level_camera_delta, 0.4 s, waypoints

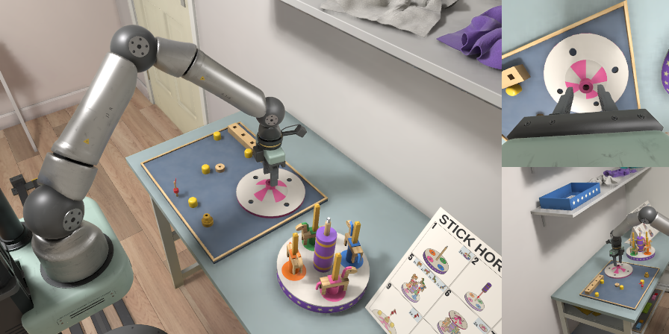R 28 852 915, 0 100 0, 33 0 -95, 46. Camera 1708, -2 67 75, 100 3 0

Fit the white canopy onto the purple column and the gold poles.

R501527498500501500500
